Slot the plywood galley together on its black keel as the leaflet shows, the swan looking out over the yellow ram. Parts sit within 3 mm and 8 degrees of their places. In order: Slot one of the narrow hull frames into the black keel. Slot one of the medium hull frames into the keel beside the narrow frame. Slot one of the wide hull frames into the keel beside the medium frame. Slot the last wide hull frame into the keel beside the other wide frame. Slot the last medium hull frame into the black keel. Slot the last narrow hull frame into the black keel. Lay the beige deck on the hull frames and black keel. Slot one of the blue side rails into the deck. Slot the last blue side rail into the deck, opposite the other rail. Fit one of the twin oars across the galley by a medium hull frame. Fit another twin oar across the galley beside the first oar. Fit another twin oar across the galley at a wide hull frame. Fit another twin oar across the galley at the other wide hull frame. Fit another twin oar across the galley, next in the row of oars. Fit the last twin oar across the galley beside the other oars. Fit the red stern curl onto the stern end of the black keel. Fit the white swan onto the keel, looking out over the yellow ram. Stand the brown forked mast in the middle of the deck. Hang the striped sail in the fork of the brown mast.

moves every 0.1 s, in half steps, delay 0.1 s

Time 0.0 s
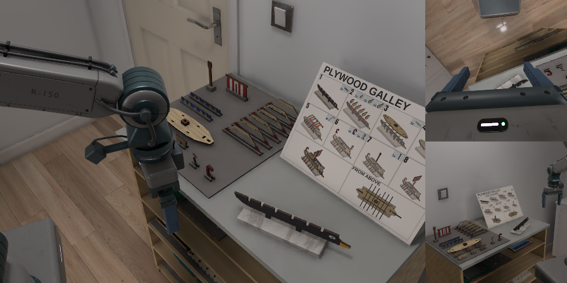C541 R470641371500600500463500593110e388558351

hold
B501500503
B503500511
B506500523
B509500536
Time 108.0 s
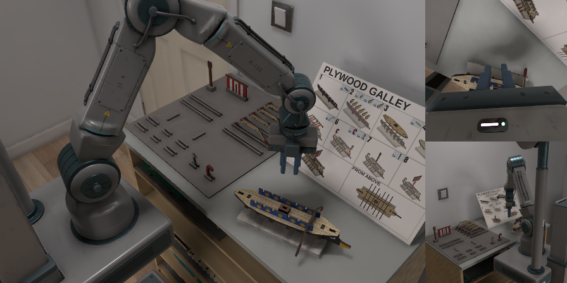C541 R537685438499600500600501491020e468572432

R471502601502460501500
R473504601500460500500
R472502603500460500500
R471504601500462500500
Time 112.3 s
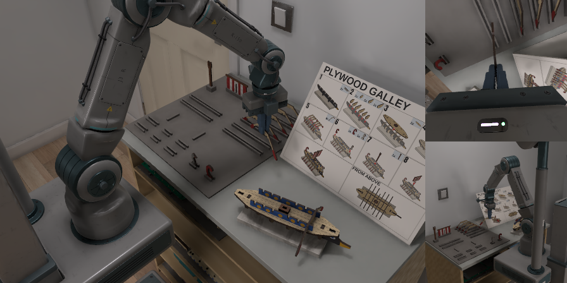C541 R527682466500600501595500530003e462570436

R526478396497538501500
R524480395499540502500
R525480393500540500500
R524478395498540499500
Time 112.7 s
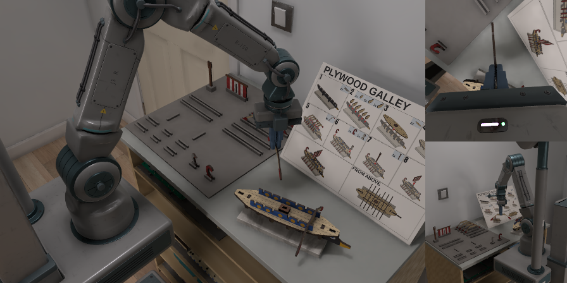C541 R532677444499600501600501502003e462568429

R524478395498540499500
R526482396500540500500
R527488394500540500500
R524506397500540500500
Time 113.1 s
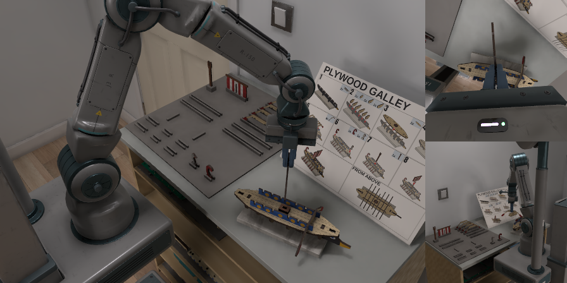C541 R538673423500600501596500473003e464568424

R523526403498538499500
R518552427498532499500
R510568454498524499500
R504562480498514499500
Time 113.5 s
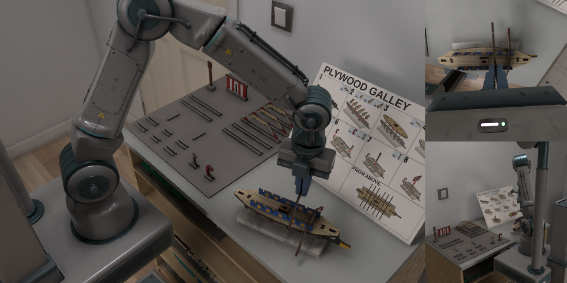C541 R542680405500600500587500450003e473572423

R502542494501506498500
R500520500e509504493
Re503500493
hold
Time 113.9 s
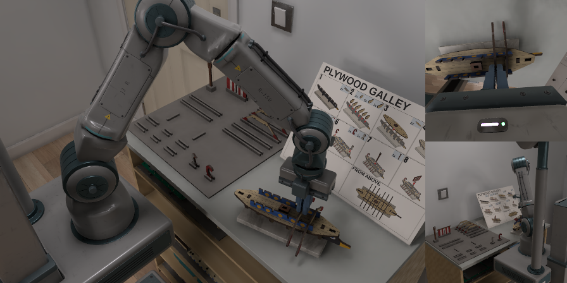C541 R542688404501600500584500446003e476574422

hold
R500500500
R500504500
R500508500
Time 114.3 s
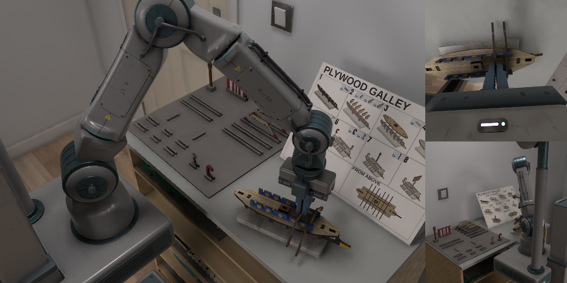C541 R542688404501600500584499446003e476574422

R500510500
R500510500
R500510500
R500510500
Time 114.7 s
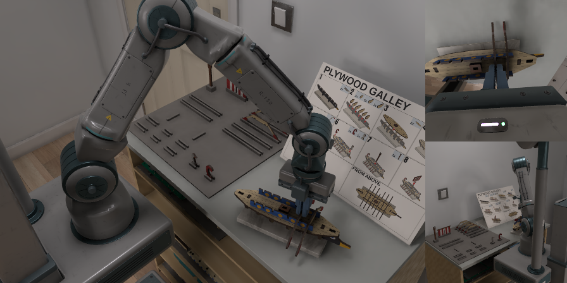C541 R542690404501600500584500446003e477575422

R500510500
R500510500
R500510500
R500508500
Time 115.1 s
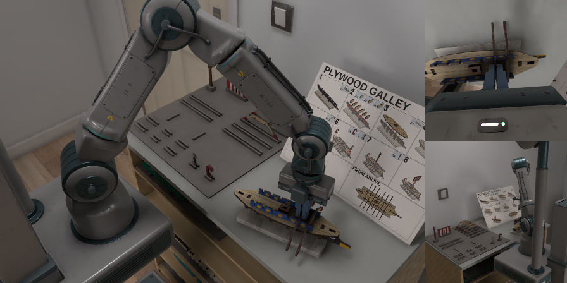C541 R542692404501600500584500446003e478576422

hold
R500502500
hold
hold
R500502500499500502510
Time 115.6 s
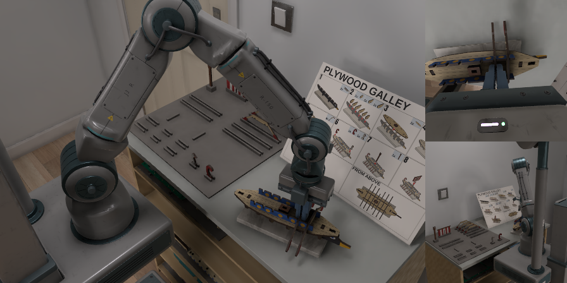C541 R542693404501600500584500446003e479576422

hold
hold
hold
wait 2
R500482500
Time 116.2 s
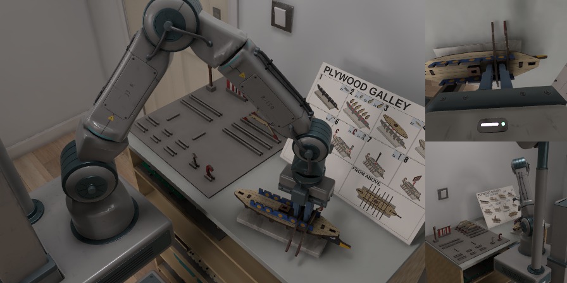C541 R543693404500600500584500446013e479576423

R500466504500498500507
R496460524501494498500
R492466551500488500500
R489476578500476500500
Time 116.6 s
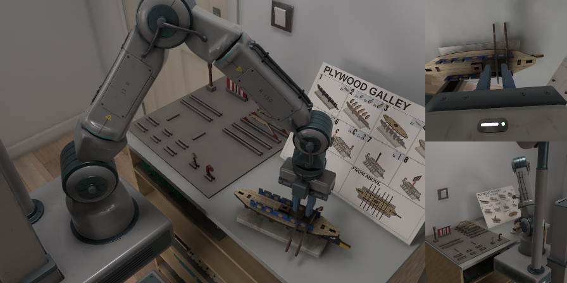C541 R542687407500600500586500449020e474573424

R486486596500466500500
R483496603500462500500
R484500606500460500500
R486502607502460501500
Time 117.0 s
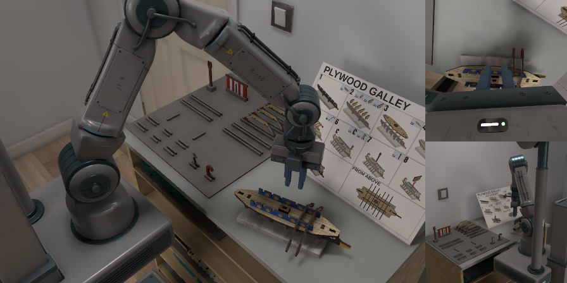C541 R539684426500600500596500470020e469572429

R486502605502460501500
R484504604500462500500
R483504603500462500500
R484504606500460500500
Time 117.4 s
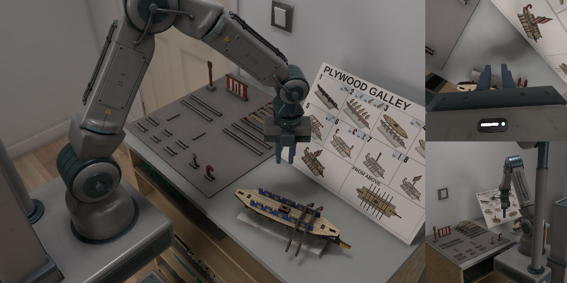C541 R536685448500600500600500498020e467572436

R484504604500460500500
R484504604500460500500
R484502604502460501500
R484502606502462501500e509518530
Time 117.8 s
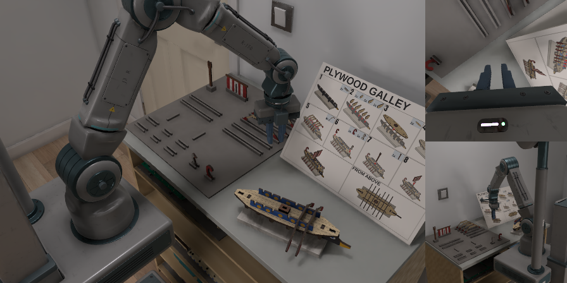C541 R532686470500600500596500527020e467575443

R484504604500462500500
R483508603500460500500
R484512604500460500500
R486520594500468500500
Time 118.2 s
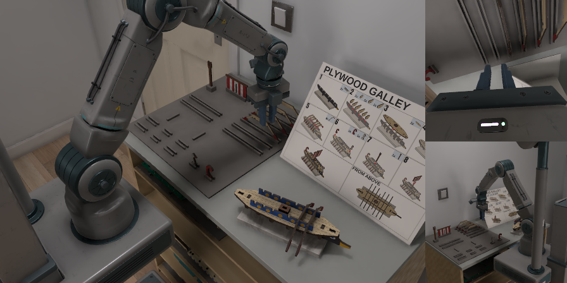C541 R529687491500600500585500553020e469580451

R489530578500476500500
R492534549502484501500
R496532520
R498518504
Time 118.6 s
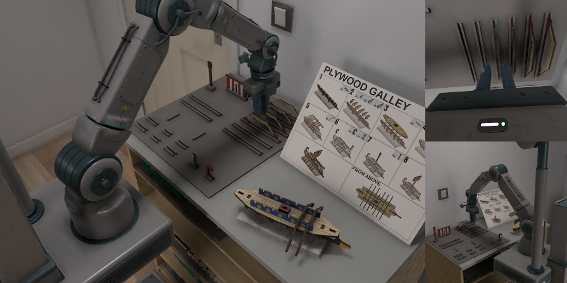C541 R527693505499600500576501565020e471586457

R500506500
R500500500
hold
hold
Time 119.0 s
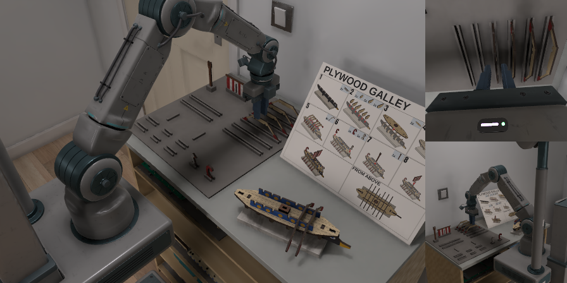C541 R527695505499600500576500565020e472586457

R500506500
R500512500
R501516498
R501514498
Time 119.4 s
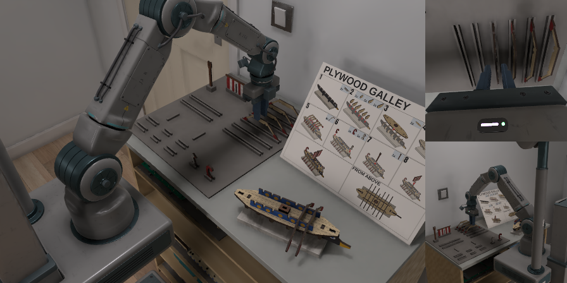C541 R527696505499600500576500565020e472587458

R500510500
hold
hold
R500500500500500500480
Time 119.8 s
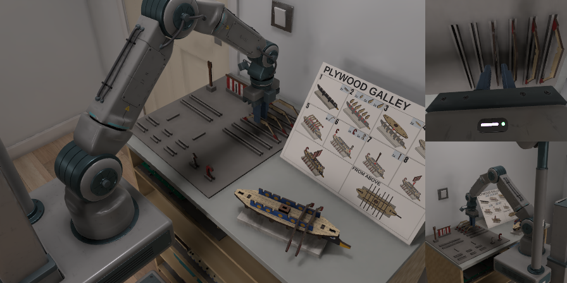C541 R527698505499600500576500565020e473588458

hold
hold
hold
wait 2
R501490498
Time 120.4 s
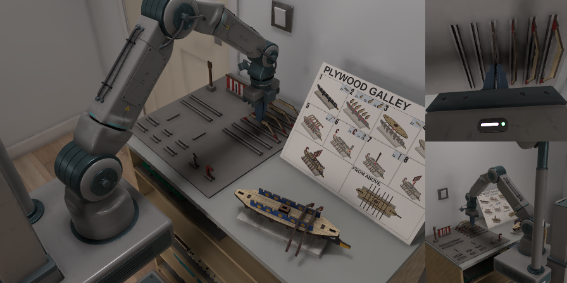C541 R527698505499600500576500565003e473588458

R501478498
R500470500
R500466500
R500454496498504499500
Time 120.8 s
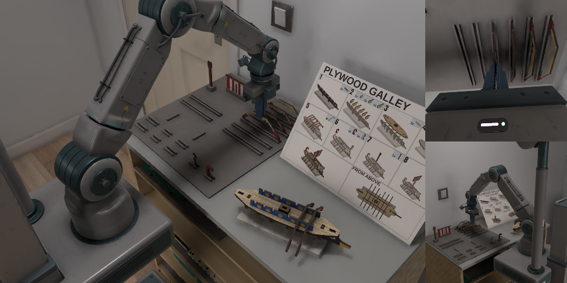C541 R527693505499600501576500565003e471585457

R497440486500510500500
R492428466500520500500
R488428441500530500500
R484444419500536500500
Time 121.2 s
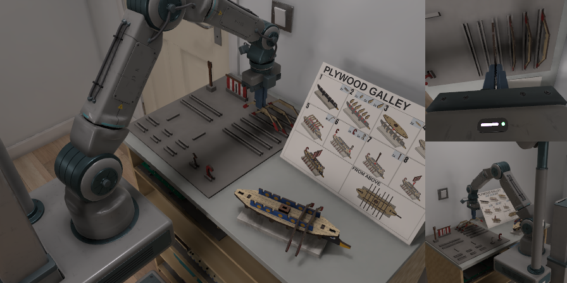C541 R526679498500600500584500555003e465578451

R482464403499536502500
R481484396499536502500
R481494395499536502500
R484498393500536500500
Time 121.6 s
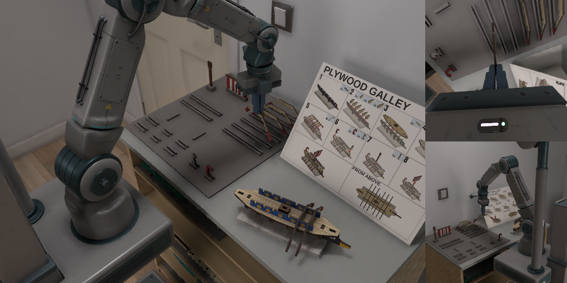C541 R522674478499600501595500531003e457569439

R491498392500536500500
R498498391500538500500
R504500391499538502500
R512500394497536501500
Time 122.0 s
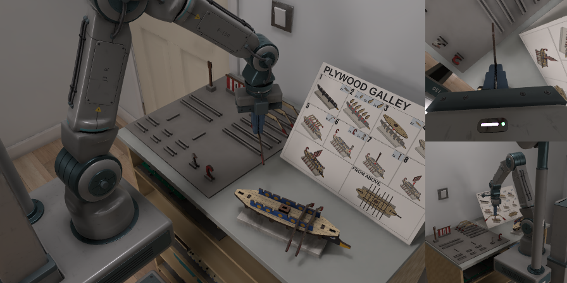C541 R521674456499600501600500505003e453565430

R518500395498536499500
R526498396500536500500
R533498397500536500500
R539502397500536500500
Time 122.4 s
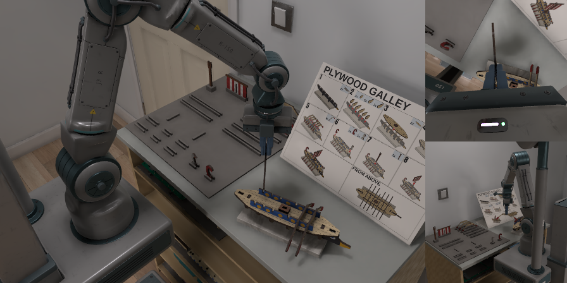C541 R526674434500600501598501479003e455564425

R540504400498536499500
R541512402498536499500
R539524408500536500500
R531542426500528500500
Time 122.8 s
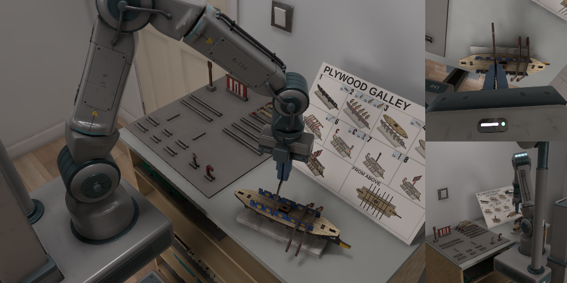C541 R534676414500600501589501455003e463567423

R522552448500520500500e549524492
R511548474498510499500
R504534491
R500518500
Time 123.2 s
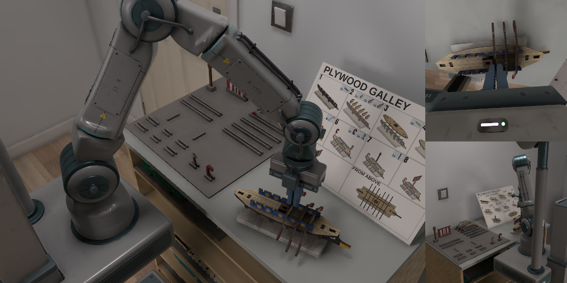C541 R537686407500600501584501446003e471571423

hold
hold
hold
R499502502
R500506500
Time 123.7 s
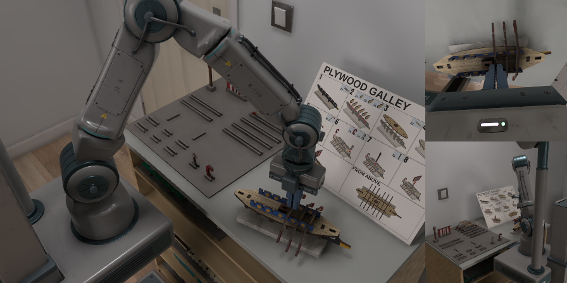C541 R537687407500600501585500447003e471572423

R500510500
R500510500
R500510500
R500508500
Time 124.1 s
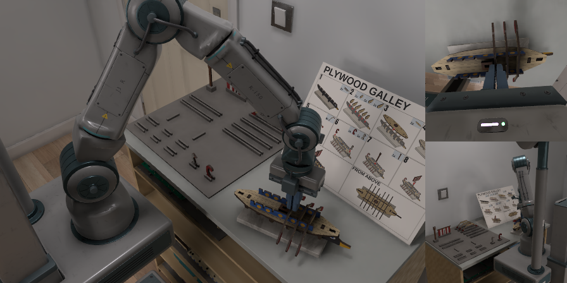C541 R537689407500600501585500447003e473573423

R500508500
R500508500
R500510500
R500510500
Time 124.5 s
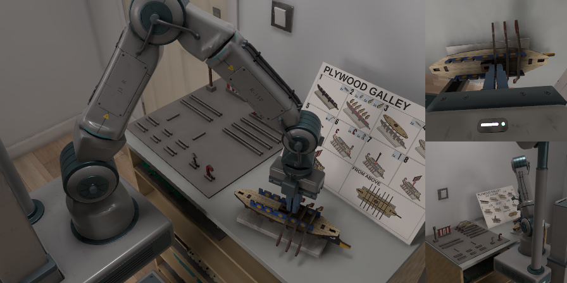C541 R537691407500600501585500447003e474573423

R500508500
hold
hold
hold
R500500500500500500510
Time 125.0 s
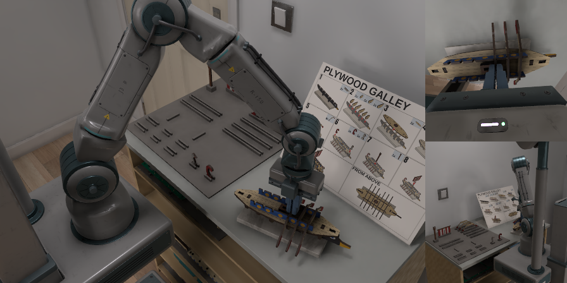C541 R537691407500600501585500447003e474574423

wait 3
R500500500
hold
hold
R500488500
R498476504500500500507
